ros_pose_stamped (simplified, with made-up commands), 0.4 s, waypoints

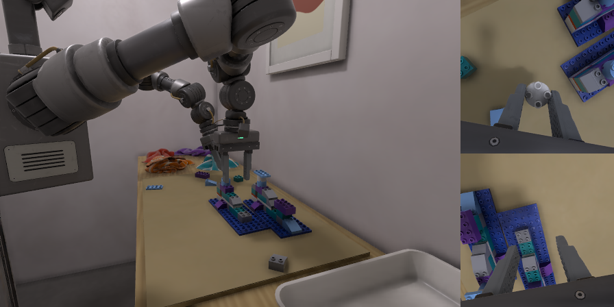R 439 -329 166, 0 1 -100, -96 29 0, 49. L 596 -62 124, 18 -33 -93, -87 -49 0, 31. Base. Camera 23 -813 361, 62 76 -20, 77 -63 -1
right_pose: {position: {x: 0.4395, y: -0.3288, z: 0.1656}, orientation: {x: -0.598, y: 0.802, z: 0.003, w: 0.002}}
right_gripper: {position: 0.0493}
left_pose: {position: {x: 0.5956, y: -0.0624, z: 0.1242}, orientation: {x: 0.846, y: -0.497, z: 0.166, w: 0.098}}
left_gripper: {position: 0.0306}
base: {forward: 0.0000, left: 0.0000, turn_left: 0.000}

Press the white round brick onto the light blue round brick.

right_pose: {position: {x: 0.4395, y: -0.3298, z: 0.1657}, orientation: {x: -0.598, y: 0.802, z: 0.003, w: 0.000}}
left_pose: {position: {x: 0.5415, y: -0.1429, z: 0.1449}, orientation: {x: 0.792, y: -0.581, z: 0.151, w: 0.114}}
left_gripper: {position: 0.0000}
